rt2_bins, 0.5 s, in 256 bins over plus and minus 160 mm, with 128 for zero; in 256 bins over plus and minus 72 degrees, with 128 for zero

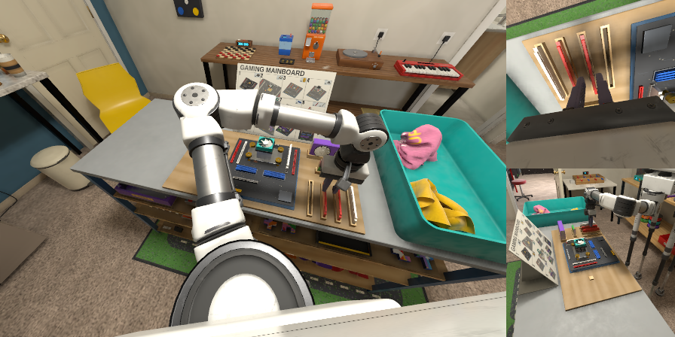R 508 -286 912, 0 0 -100, 35 94 0, 21. Base. Camera 246 -9 1369, 63 -7 -77, -11 -99 0

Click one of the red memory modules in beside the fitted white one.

0 126 128 116 128 128 128 207 128 128 128
